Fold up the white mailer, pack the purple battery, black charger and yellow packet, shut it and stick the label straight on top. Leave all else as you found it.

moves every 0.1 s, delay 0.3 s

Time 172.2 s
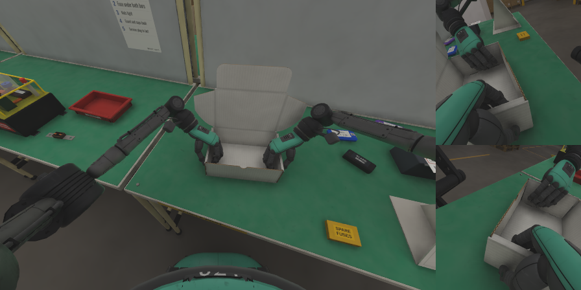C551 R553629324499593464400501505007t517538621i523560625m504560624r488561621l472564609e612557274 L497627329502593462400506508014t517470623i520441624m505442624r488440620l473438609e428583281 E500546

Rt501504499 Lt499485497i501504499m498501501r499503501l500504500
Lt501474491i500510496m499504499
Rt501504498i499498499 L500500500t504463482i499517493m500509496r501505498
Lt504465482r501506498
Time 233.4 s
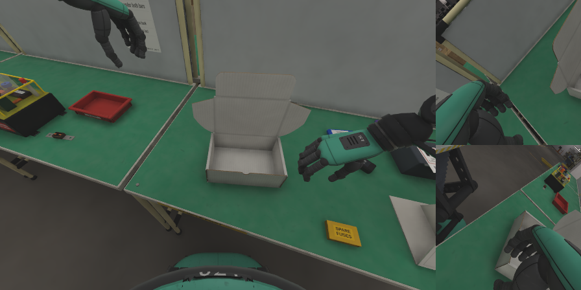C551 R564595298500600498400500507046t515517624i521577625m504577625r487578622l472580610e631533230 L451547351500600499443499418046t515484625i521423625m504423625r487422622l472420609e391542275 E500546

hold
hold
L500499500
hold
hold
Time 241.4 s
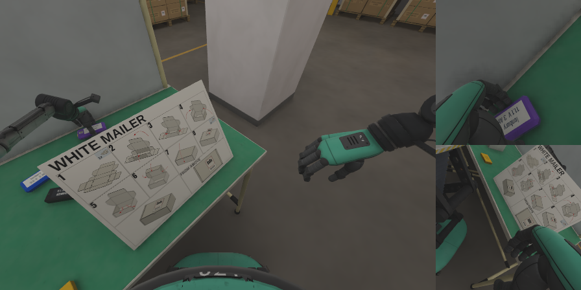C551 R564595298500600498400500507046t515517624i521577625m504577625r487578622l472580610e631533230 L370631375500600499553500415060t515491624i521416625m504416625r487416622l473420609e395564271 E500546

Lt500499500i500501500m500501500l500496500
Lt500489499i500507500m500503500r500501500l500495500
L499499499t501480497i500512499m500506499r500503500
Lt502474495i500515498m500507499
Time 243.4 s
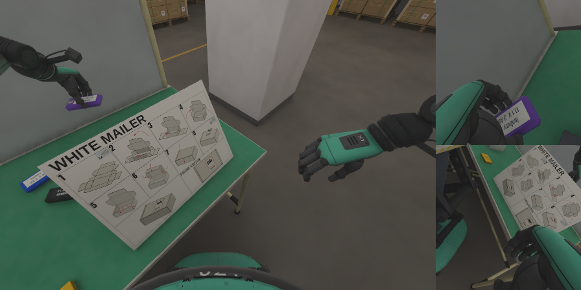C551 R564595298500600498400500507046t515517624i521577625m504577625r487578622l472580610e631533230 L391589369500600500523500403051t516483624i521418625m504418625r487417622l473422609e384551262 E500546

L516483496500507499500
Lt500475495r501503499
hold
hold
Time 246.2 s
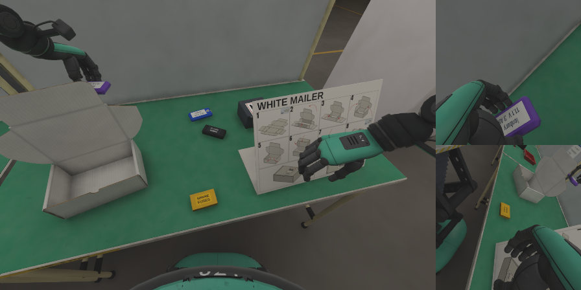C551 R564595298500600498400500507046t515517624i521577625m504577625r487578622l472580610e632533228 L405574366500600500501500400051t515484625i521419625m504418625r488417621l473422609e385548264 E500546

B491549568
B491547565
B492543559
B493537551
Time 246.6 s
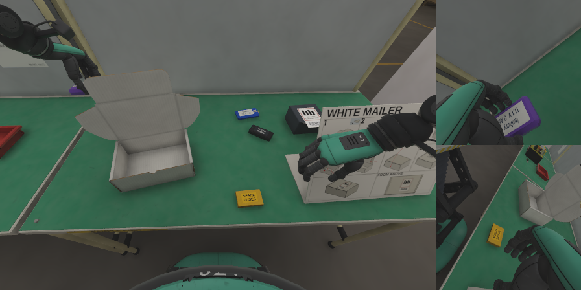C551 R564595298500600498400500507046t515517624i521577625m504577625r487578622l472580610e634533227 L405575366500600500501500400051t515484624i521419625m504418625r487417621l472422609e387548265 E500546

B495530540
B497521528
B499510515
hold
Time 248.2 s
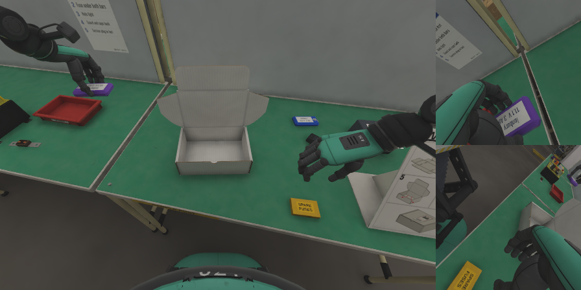C551 R564595298500600498400500507046t515517624i521577625m504577625r487578622l472580610e631533230 L411576363500600500501500400051t515484624i521419625m504418625r487418621l472422609e383548261 E500546

L548513474
L547513475500500500500
L548513475
L549513477e511510515
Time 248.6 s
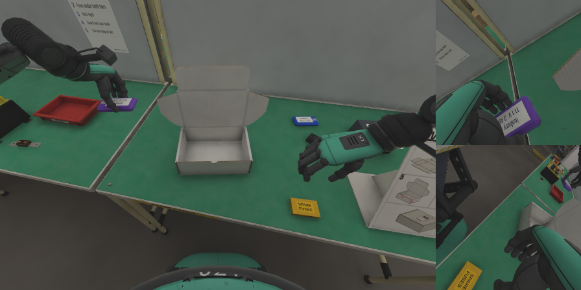C551 R564595298500600498400500507046t515517624i521577625m504577625r487578622l472580610e631533230 L431582352500600500501500400051t515484624i521419625m504418625r487418621l472422609e382550258 E500546

L550513480e515512520
L551513485e521516525
L553515490e528520529
L554514496e534519532
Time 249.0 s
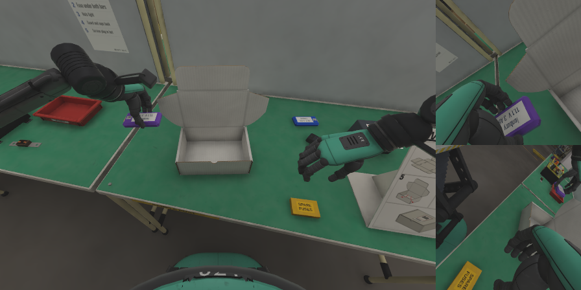C551 R564595298500600498400500507046t515517624i521577625m504577625r487578622l472580610e631533231 L451588342500600500501500400051t515484624i521419625m504418625r487418621l472422609e385554262 E500546

L554514500e538518532
L553514503e542516530
L553514505500500500500e545513527
L554514505e546511523
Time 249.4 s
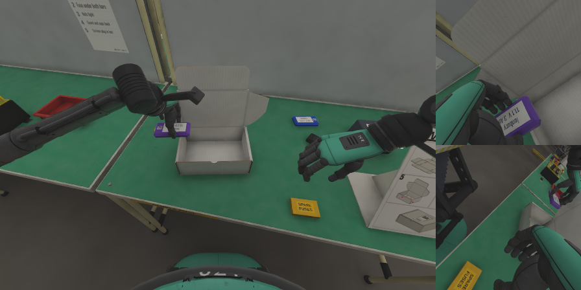C551 R564595298500600498400500507046t515517624i521577625m504577625r487578622l472580610e631533230 L474594338500600500501500400051t515484624i521419625m504418625r487418621l472422609e396561274 E500546

L554514505e547509520
L553514505e547508517
L549513505e544506513
L531508503e528503507
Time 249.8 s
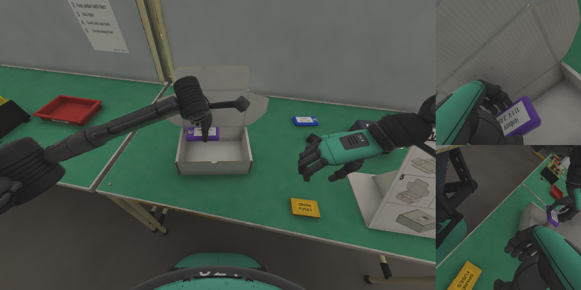C551 R564595298500600498400500507046t515517624i521577625m504577625r487578622l472580610e631533230 L497601340500600499501499400051t515484624i521419625m504418625r487418621l472422609e414568285 E500546

L511502501
hold
Lt500474494m500506499r501503500
hold
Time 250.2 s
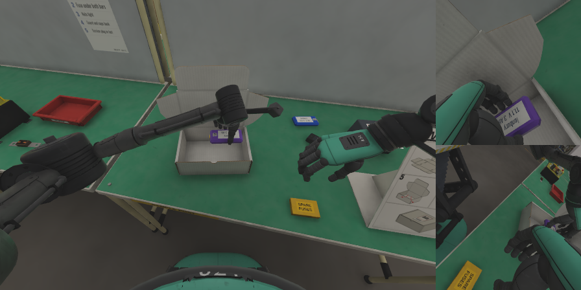C551 R564595298500600498400500507046t515517624i521577625m504577625r487578622l472580610e631533230 L513605341499600500501500400051t515484624i521419625m504418625r487418621l472422609e431570291 E500546

hold
hold
L500499500
hold
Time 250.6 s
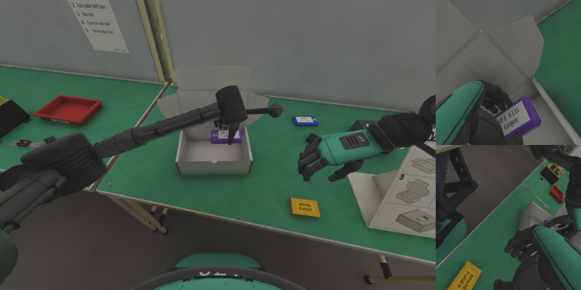C551 R564595298500600498400500507046t515517624i521577625m504577625r487578622l472580610e631533230 L513605341500600500501500400051t515484624i521419625m504418625r488417622l472422609e432570291 E500546

L500499500
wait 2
L499517499
L497534498500499501500
L497541499
L498538500e499511493
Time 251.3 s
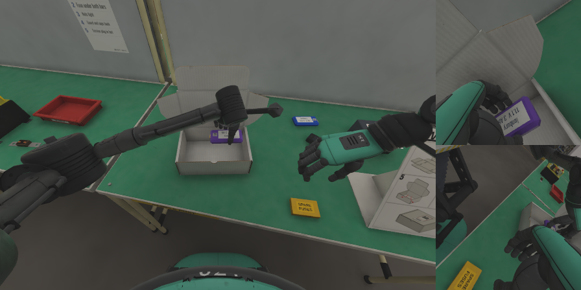C551 R564595298500600498400500507046t515517624i521577625m504577625r487578622l472580610e631533230 L514605342500600500501500400051t515484624i521419625m504418625r488417622l472422609e432570291 E500546

L500532500e499509494
L499526500e500507495
L500520499t502474494r500503500
L500515499t502480496i500513498m500505499r500502500
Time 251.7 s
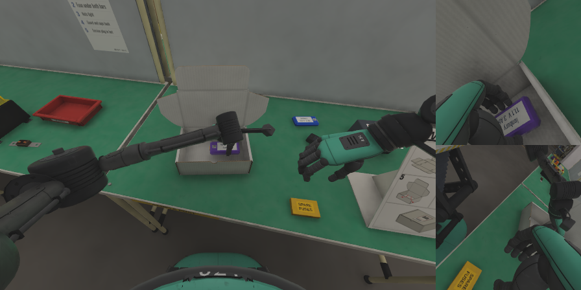C551 R564595298500600498400500507046t515517624i521577625m504577625r487578622l472580610e631533230 L513623341499600500502500400051t515484624i521419625m504418625r488417622l472422609e431576288 E500546

L500508500t500493499i500504500m500502500r500501500
Lt500501500i500499500m500499500r500499500l500499500
L500504500500500500500t500501500i500498500m500498500r500498500l500498500
Lt500501500i500498500m500497500r500497500l500497500
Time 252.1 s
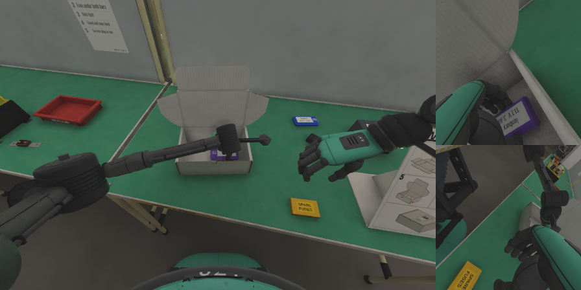C551 R564595298500600498400500507046t515517624i521577625m504577625r487578622l472580610e631533231 L513630342500600500502500400051t515484624i521419625m504418625r488417622l472422609e432578286 E500546

Lt500501500i500498500m500497500r500497500l500497500
Lt500506500i500495500m500495500r500494500l500493500
L499499499t501510500i500494500m500495500l501493500
Lt501508500i500497500m500498500r500498500
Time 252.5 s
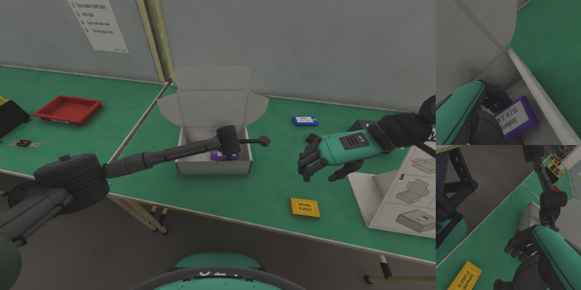C551 R564595298500600498400500507046t515517624i521577625m504577625r487578622l472580610e631533230 L513631341500600500502500400056t514487624i521417625m504415625r488415622l472420609e432579286 E500546

Lt500504500r500501500
Lt500499500m500501500l500498500
Lt500499500m500501500
Ll499498500
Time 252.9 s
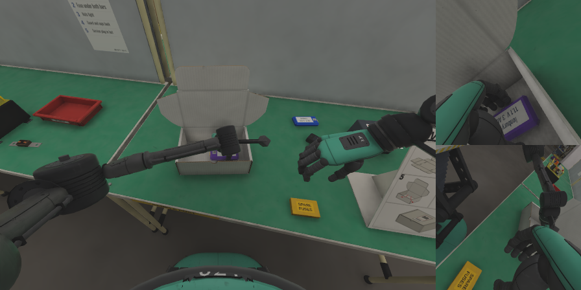C551 R564595298500600498400500507046t515517624i521577625m504577625r487578622l472580610e631533230 L513631341500600500502500400069t515495624i521412625m504411625r488411622l473412609e432579286 E500546

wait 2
L500479500
L500459500
L499449500e496483510
L496451499e494482510
L486455499e487483506
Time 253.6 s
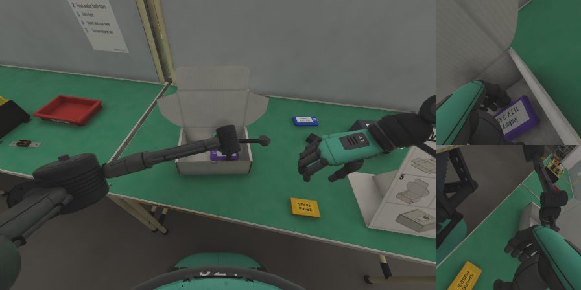C551 R564595298500600498400500507046t515517624i521577625m504577625r487578622l472580610e631533230 L513628341500600500502500400068t515494624i521412625m504412625r488412622l472411609e432578286 E500546

L476460498e479486502
L466467497e471488496
L459475496e465490491
L455481496e461490486
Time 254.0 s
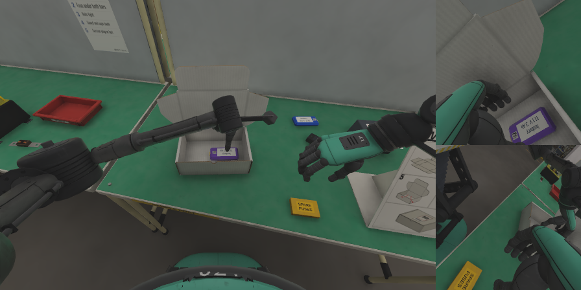C551 R564595298500600498400500507046t515517624i521577625m504577625r487578622l472580610e631533230 L510608341500600501502501400068t515494624i521412625m504412625r488412622l472411609e428571290 E500546

L453485496
L453486497
L453487496
L453486496
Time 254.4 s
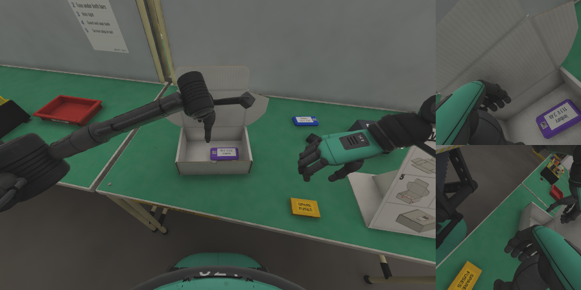C551 R564595298500600498400500507046t515517624i521577625m504577625r487578622l472580610e631533230 L493596340500600501502501400068t515494624i521412625m504412625r488412622l472411609e414566286 E500546

L456487497
L472492498
L490497499
hold
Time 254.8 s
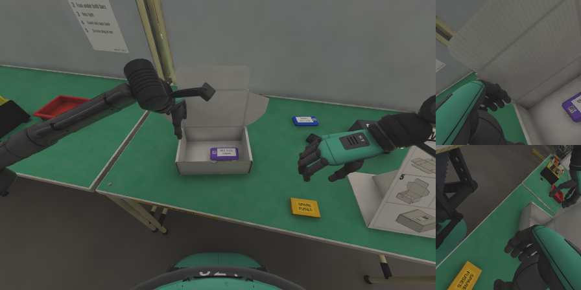C551 R564595298500600498400500507046t515517624i521577625m504577625r487578622l472580610e631533230 L473591338500600500502500400068t515494624i521412625m504412625r488412622l472411609e398562276 E500546

hold
hold
L500499500
R500493499e500493500 L500493500e503502498
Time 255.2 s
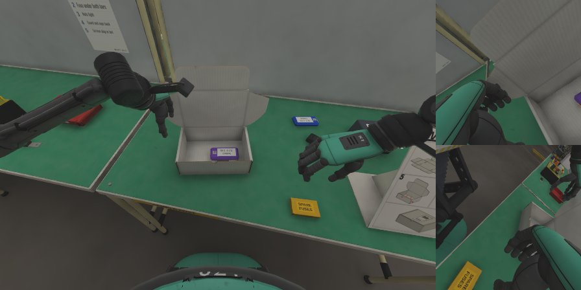C551 R564595298500600498400500507046t515517624i521577625m504577625r487578622l472580610e631533230 L466589338500600500502500400068t515494624i521412625m504412625r488412622l472411609e393560272 E500546

R500485500e500484499 L500484500e508504495
R500478500e500477499 L500478499e511501493
R500477499e500477500 L500478499e513500493
R500481499e500480500 L500481499e513500493
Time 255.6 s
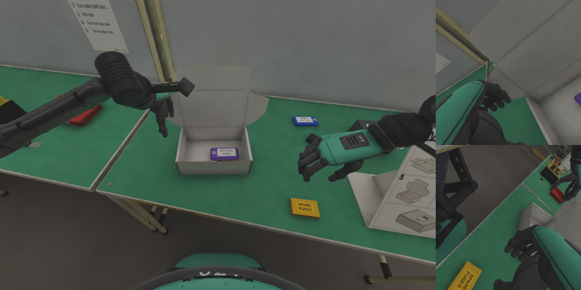C551 R564595298500600498400500507046t515517624i521577625m504577625r487578622l472580610e631533230 L466588338500600500502500400068t515494624i521412625m504412625r488412622l472411609e394561272 E500546

R500488500e500486501 L500489500e513506494
R500497501 L500498501e511511496
Le506510499
hold
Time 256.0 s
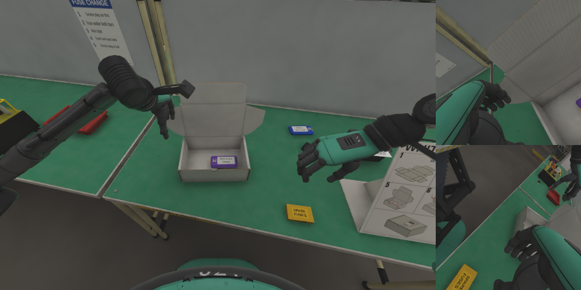C549 R564596301500600498400500507046t515517624i521577625m504577625r487578622l472580610e631533234 L466589341500600500502500400068t515494624i521412625m504412625r488412622l472411609e399571273 E500546

hold
hold
R504502514500508500500
R509506530500516500500t500498500i500502500m500502500r500502500l500502500
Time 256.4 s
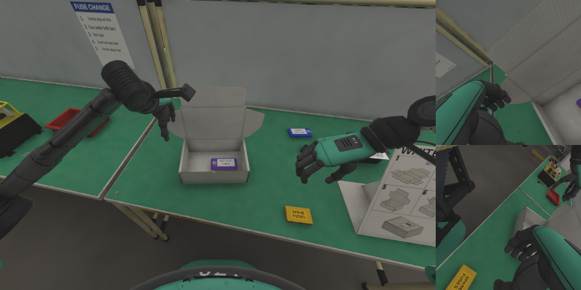C549 R564597302500600498400500507046t515517624i521577625m504577625r487578622l472580610e631534234 L466590342500600500502500400068t515494624i521412625m504412625r488412622l472411609e402576272 E500546

R512508538500519500500
R512507538501520500500
R512507535501520500500
R511507532501520500500t500498500i500502500m500502500r500502500l500502499
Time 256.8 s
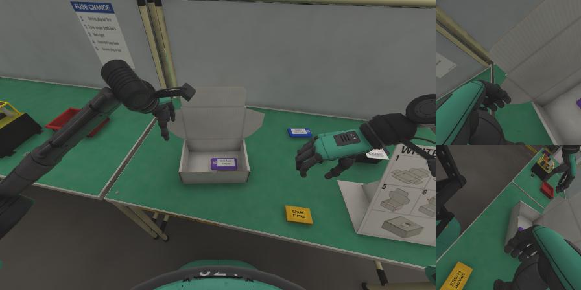C549 R566598308500600497402500518046t515516624i521577625m504578625r487578622l472580610e631536237 L466590342500600500502500400068t515494624i521412625m504412625r488412622l472411609e402576272 E500546

R511507528501519500500
R511507525501519499500
R512508522501520499500
R512508520501520500500t500498500i500502500m500502500r500502500l500502500
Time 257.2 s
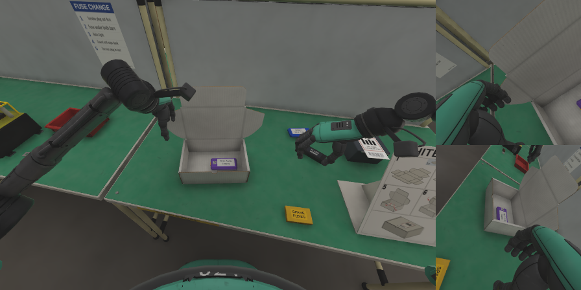C549 R571601323499600498411500546050t515515624i521579625m504580625r487580622l472582610e630543241 L466590342500600500502500400068t515494624i521412625m504412625r488412622l472411609e402576272 E500546

R512507518501519500500
R511507516501519500500t500498500
R511507514501520499500
R511508513500520499500t500498500i500502500m500502500r500502500l501501500
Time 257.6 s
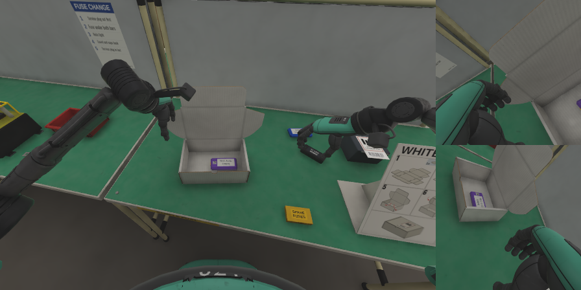C549 R576605333499600498428500569053t515513624i521581625m504581625r487581622l472584609e630546243 L466590342500600500502500400068t515494624i521412625m504412625r488412622l472411609e402576272 E500546

R511508512500519500500t500498500
R511508512501519500500l500501500
R511507511501519499500
R511507510501520499500t500498500i500502500m500502500r500502500l500502500
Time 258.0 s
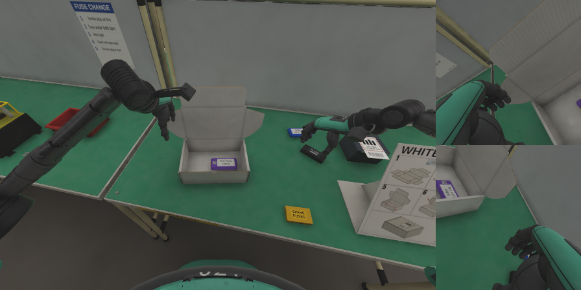C549 R581608339499600499450500587057t515511624i521583625m504583625r487583622l472586609e629547244 L466590342500600500502500400068t515494624i521412625m504412625r488412622l472411609e402576272 E500546

R512507510500520500500
R511507510500519500500t500498500
R511507510500519499500
R511508510501520499500t500498500i500502500m500502500r500502500l500502500
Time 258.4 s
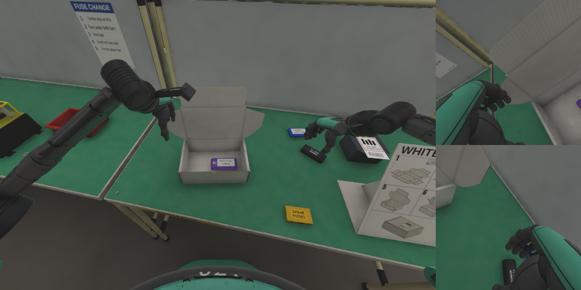C549 R585611344499600500477500597060t515509624i521584625m504585625r487585622l472587609e628550245 L466590342500600500502500400068t515494624i521412625m504412625r488412622l472411609e402576272 E500546

R512508510501520500500t500498500
R511507510500519500500
R511507510500519500500
R511507510500519499500t500498500i500502500m501502500r501502500l500501500
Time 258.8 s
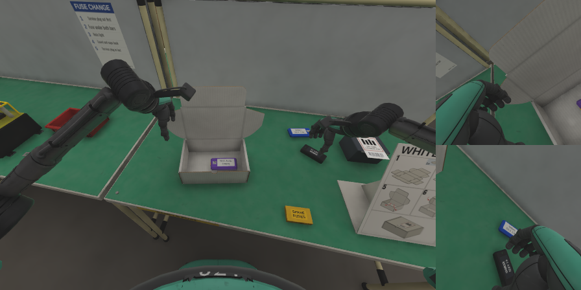C549 R590615349499600500505500600064t515508624i521586625m504586625r487586622l473589609e627554248 L466590342500600500502500400068t515494624i521412625m504412625r488412622l472411609e402576272 E500546

R511508510500520499500
R511508510500520499500
R511508509500519500500r500501500
R511508509500519500500t500497500i500502500m500502500r500502500l500502499
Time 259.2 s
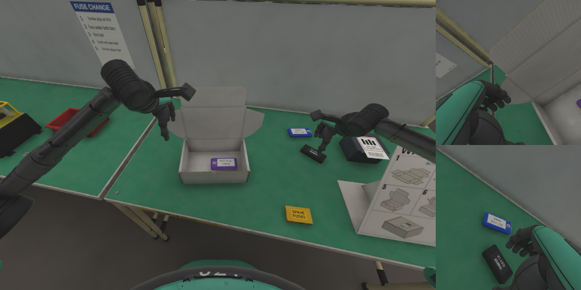C549 R595618353499600500533500594067t515506624i521588625m504588625r487588622l472591609e624560252 L466590342500600500502500400068t515494624i521412625m504412625r488412622l472411609e402576272 E500546

R511507510500519499500e488509516
R510507509500518499500r500502500
R507504506500511499500
R502502501500504500500
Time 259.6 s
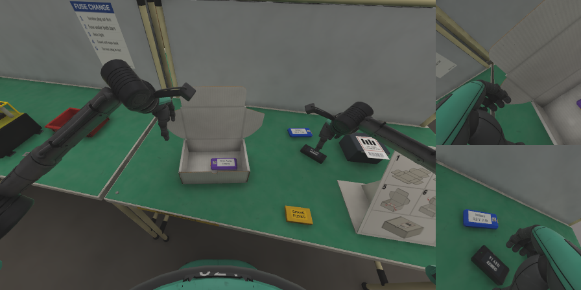C549 R600622357499600500559500581070t515504624i521589625m504590625r488590622l472591608e619566258 L466590342500600500502500400068t515494624i521412625m504412625r488412622l472411609e402576272 E500546

hold
hold
hold
R500500500
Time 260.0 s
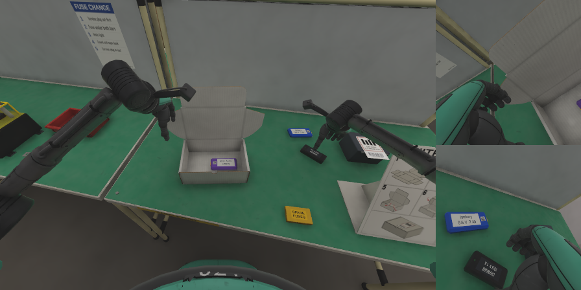C549 R603624360500600500572500570074t515502624i521591625m504591625r488592622l473590609e616568262 L466590342500600500502500400068t515494624i521412625m504412625r488412622l472411609e402576272 E500546

R501511502t500502500i500497500m500499500r500498500l500501500
R501529506500499500500t501508501i500494501m500498500
R500540507t500505500i500496500m500496500r500496500l500499500
R500538505t500504500i500497500m500498500
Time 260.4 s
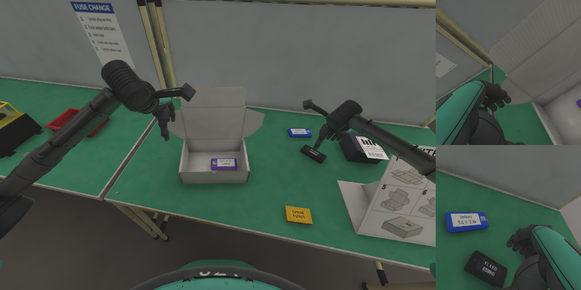C549 R603624360500600500572500570074t515502624i521591625m504591625r488592622l473590609e616568262 L466590342500600500502500400068t515494624i521412625m504412625r488412622l472411609e402576272 E500546

R500530502t500499499m500498500r500499500l500498501
R500522500t500503500i500495500m500495500r500496500l499494500
R500514499500500499500t500504500i500495500r500495500
R500507500t500505500i500495500m500495500l500496500
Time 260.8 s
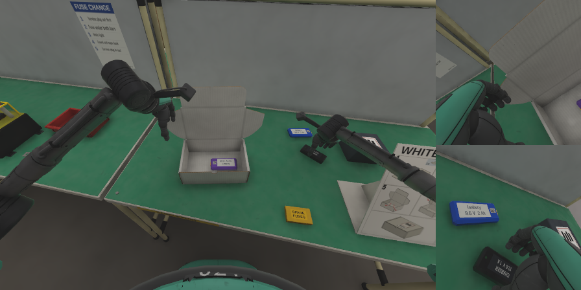C549 R603639362500600500571500570064t515508625i521586625m504588625r488588622l473589609e612573264 L466590342500600500502500400068t515494624i521412625m504412625r488412622l472411609e402576272 E500546

Rt500504500i500495500m500495500r500495500l500496500
R500499500t500504500i500495500m500495500r500495500l500495500
Rt500504500i500495500m500495500r500495500
Rt500504500i500499500m499495500r500495500l500496500
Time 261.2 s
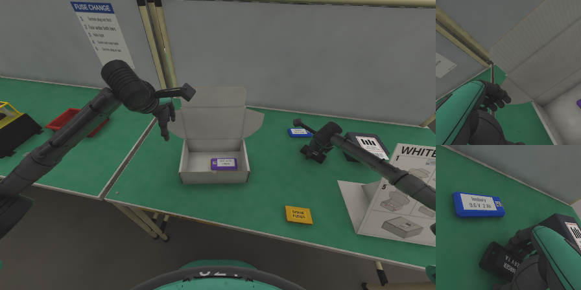C549 R603645362500600500571500570055t515512624i521580625m504583625r488584622l472584609e609576265 L466590342500600500502500400068t515494624i521412625m504412625r488412622l472411609e402576272 E500546

Rt500504500i500501500m499495500r500495500l500495500
Rt500504500m500495500r500495500l500495500
Rt499500500i501500500m500499500r500494500
Rt500507499i500496500m500499499r500498500
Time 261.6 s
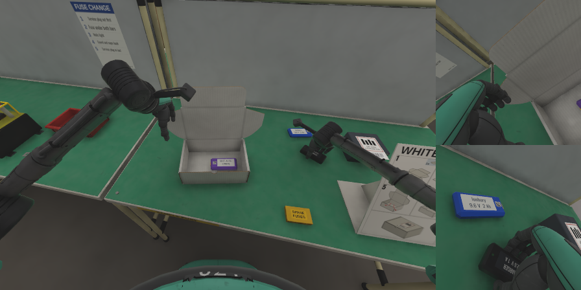C549 R603644362500600500571500570046t515516624i521576625m504577625r488577622l472577609e609576265 L466590342500600500502500400068t515494624i521412625m504412625r488412622l472411609e402576272 E500546

Rt500514498i500492499m500498499r500498499
Rt501518497i499491499m500496499r500496499
Rr500496499
Rt500517497i500490499m500493499l500498500
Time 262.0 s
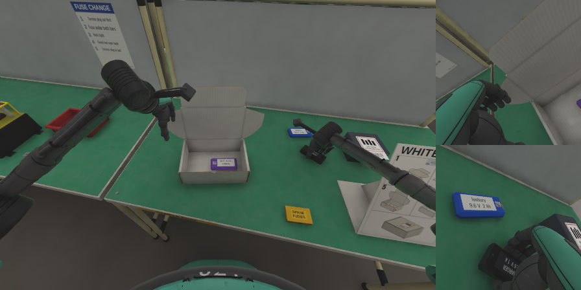C549 R603644362500600500571500570044t516517625i521576625m504575625r488574622l472573609e609576265 L466590342500600500502500400068t515494624i521412625m504412625r488412622l472411609e402576272 E500546

hold
hold
R500477500i500491498
R497455499e514483497
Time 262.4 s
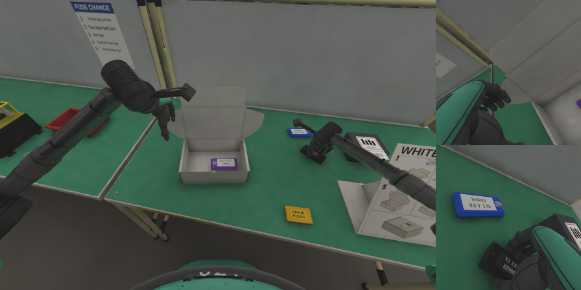C549 R603644362500600500571500570041t516518624i521575625m504574625r487574622l472572609e609576265 L466590342500600500502500400068t515494624i521412625m504412625r488412622l472411609e402576272 E500546

R488447495500498500500
R477454488500497500500
R465464483500495500500
R457474479500494501500
